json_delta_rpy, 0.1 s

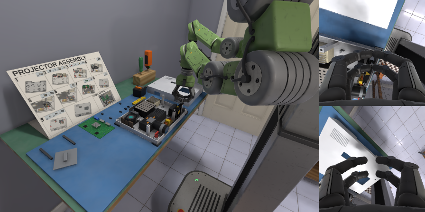R 445 -398 149, 0 0 -100, -70 -72 0, 16, tips 18 -16 130, 18 16 130, -18 16 130, -18 -16 130. L 328 -85 81, -1 -1 -100, -97 -26 1, 0, tips 18 8 130, 18 -6 130, -18 -10 132, -18 10 132. Base. Camera 54 620 506, 43 -73 -53, -84 -54 6

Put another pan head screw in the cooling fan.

{"right": {"grip": 0.13}, "left": {"position": {"x": -0.1, "y": -0.4, "z": -0.8}}}
